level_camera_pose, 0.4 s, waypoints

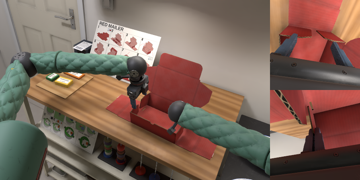R 272 745 785, 39 69 62, -85 0 53, 2. L 49 718 864, 11 98 18, 52 -21 83, 84. Base. Camera 817, 2 61 79, 100 -4 0
R568686446539569562415500553002 L512679466511598518552479583084 B500500500

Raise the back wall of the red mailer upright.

R566689443545550573415500553000 L513684467502600504553496585085
